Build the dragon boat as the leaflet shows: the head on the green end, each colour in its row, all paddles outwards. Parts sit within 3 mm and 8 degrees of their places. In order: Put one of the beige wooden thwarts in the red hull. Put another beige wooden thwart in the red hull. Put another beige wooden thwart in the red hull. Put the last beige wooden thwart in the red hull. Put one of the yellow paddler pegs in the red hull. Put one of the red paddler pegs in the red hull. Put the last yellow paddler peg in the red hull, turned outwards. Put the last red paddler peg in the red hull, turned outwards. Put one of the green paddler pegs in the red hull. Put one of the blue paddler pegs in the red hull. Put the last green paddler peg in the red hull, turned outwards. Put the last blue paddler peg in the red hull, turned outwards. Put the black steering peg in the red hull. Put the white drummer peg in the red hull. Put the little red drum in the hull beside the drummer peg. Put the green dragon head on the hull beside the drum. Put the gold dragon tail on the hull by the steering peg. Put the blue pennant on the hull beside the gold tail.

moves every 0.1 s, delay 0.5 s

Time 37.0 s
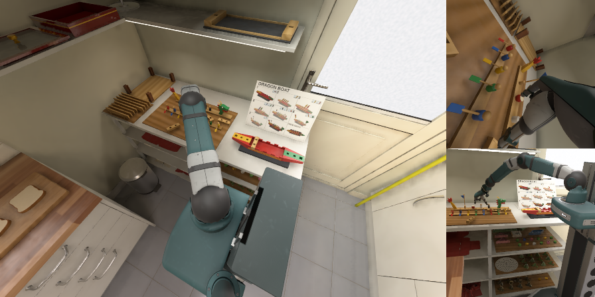C555 R445687475531591528433500574066t515490624i515598626m506543574e468597365 E435555

B498500500
B489500500
B475500500
B460500500
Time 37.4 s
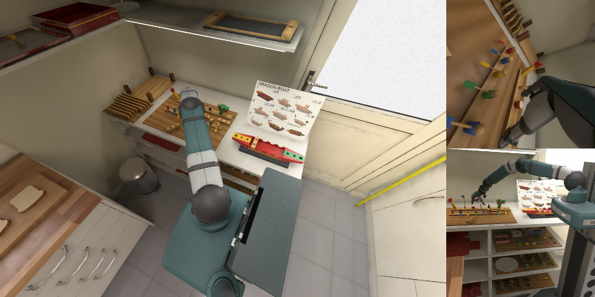C555 R442688477531591529432500573066t515490624i515598626m506543574e467600366 E435555

B451500500
B449500500
B455500500
B467500500
